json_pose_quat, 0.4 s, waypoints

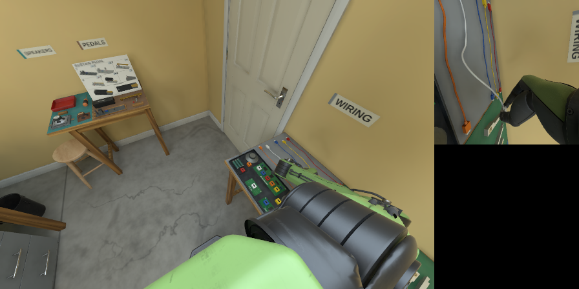R 140 -577 100, -71 -23 -66, 25 -97 7, 3, tips 15 35 124, 16 60 126, 7 45 63, -10 43 55. Base. Head -29 52. Camera 116 -37 778, 55 -30 -78, -48 -88 0
{"arm": {"position": [0.140, -0.577, 0.100], "rotation": [0.084, 0.906, 0.099, -0.402], "gripper": 0.003, "thumb": [0.015, 0.035, 0.124], "index": [0.016, 0.060, 0.126], "middle": [0.007, 0.045, 0.063], "ring": [-0.010, 0.043, 0.055]}, "base": [0.000, 0.000, 0.000], "head": [-0.500, 0.899]}

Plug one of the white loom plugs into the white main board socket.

{"arm": {"position": [0.207, -0.534, 0.157], "rotation": [0.151, 0.899, 0.274, -0.306], "gripper": 0.000, "thumb": [0.018, 0.060, 0.113], "index": [0.020, 0.034, 0.114], "ring": [-0.010, 0.043, 0.056]}, "base": [0.000, 0.000, 0.001]}
